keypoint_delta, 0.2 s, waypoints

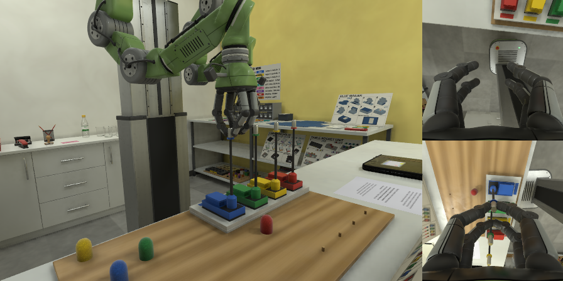R 56 72 569, 0 100 0, -71 0 70, 5, tips 18 -8 146, 18 13 146, -18 5 145, -18 -4 145. L 125 64 931, 0 100 0, -72 0 -70, 49, tips 18 33 147, 18 -32 147, -18 -32 147, -18 32 147. Base. Camera 1057, -1 17 99, 100 3 0

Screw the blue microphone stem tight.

R504500492487500499513500502t500521489i500468482m500472482r500528482 L500500500497500497503500503t500500501i500500500m500500500r500500500 B500500500
